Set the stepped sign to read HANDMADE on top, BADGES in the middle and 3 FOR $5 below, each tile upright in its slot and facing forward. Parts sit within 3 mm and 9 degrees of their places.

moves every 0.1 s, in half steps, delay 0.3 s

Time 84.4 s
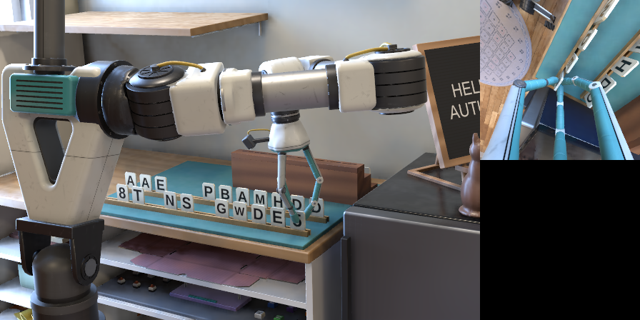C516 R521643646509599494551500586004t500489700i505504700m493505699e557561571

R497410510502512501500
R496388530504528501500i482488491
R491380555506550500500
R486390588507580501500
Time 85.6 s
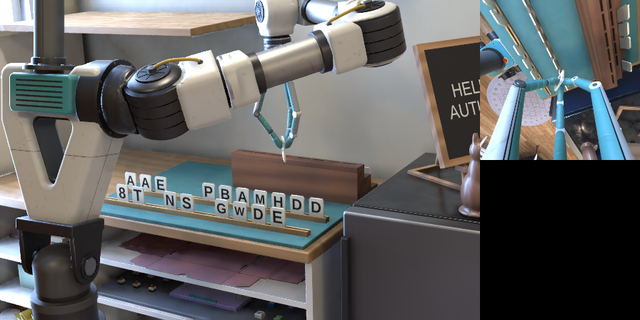C516 R516612680503600497600497498000t500492699i504503699m495503698e553545597

R476502653506642508500
R478504651504642508500e425502627
R478508651502640510500t500514495i481488490
R479522647501636508500
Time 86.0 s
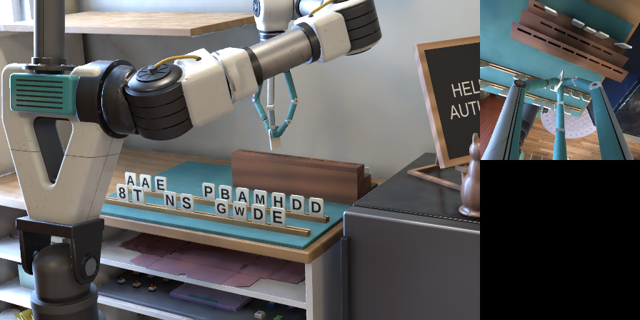C516 R512612706498600499568501427000t500492699i504503699m495503698e545542618

R481540638501630508500
R483568616499612507500t500515494i482488491
R487588593499590507500
R493596562500562506500
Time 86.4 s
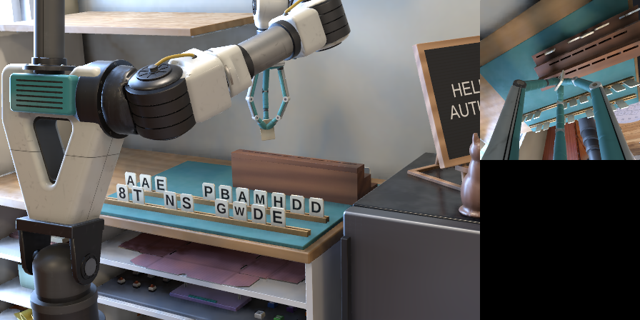C516 R507614731494600502497502400000t500492699i504503698m495503698e533542637

R497592534502538504500
R500572513
R502550501
R500526497
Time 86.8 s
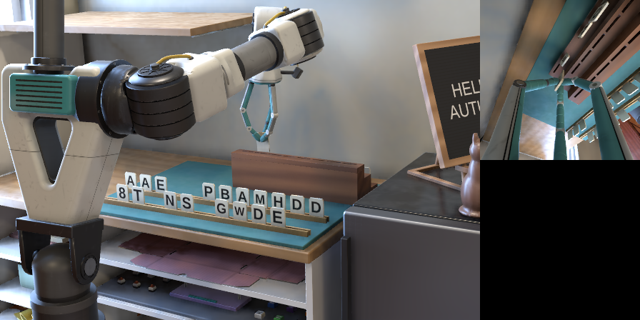C516 R505627746491600504451499413000t500492699i504503698m495503698e522550651

R501514496
hold
hold
R500500494
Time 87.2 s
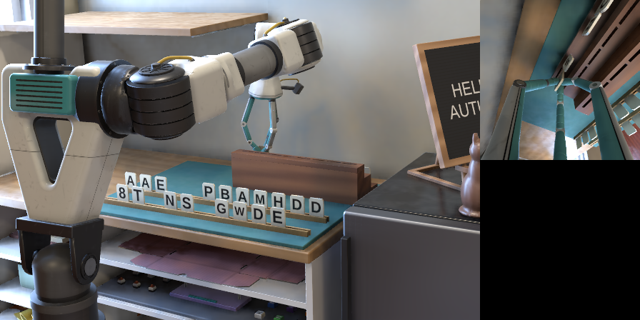C516 R505635748491599505446499416000t500492699i504503698m495503698e521556653

hold
hold
hold
R503502497502500501500
R503504500505500507500
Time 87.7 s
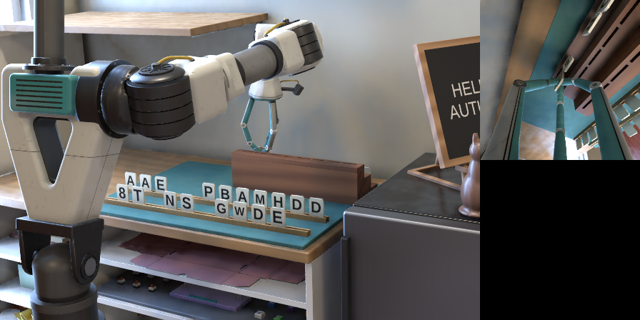C516 R505635748491599505446500416000t500492699i504503698m495503698e522556652

R503508500506500508500
R503512497
R501514496
R500514497
R500514497
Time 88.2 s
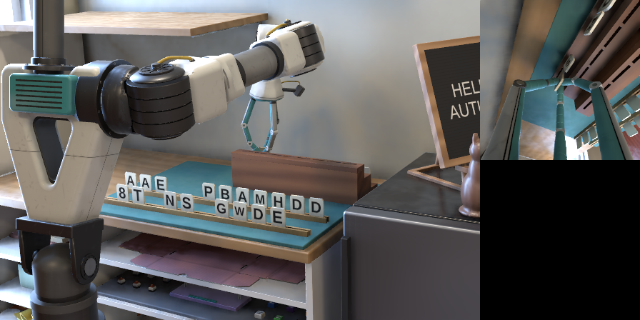C516 R505636748489599507446500416000t500492699i504503698m495503698e523557652

R500514497
R501518496
R501500496
hold
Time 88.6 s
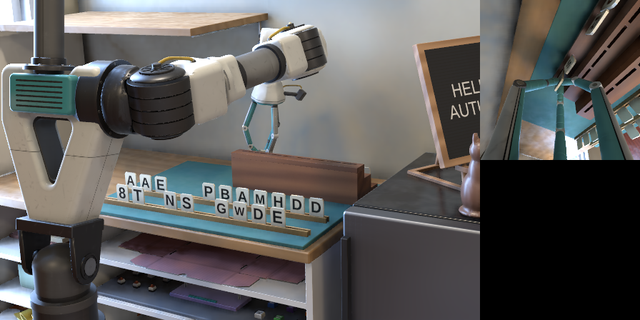C516 R505638748487599508446500416000t500492698i504503698m495503698e523558651

R498498496
hold
hold
hold
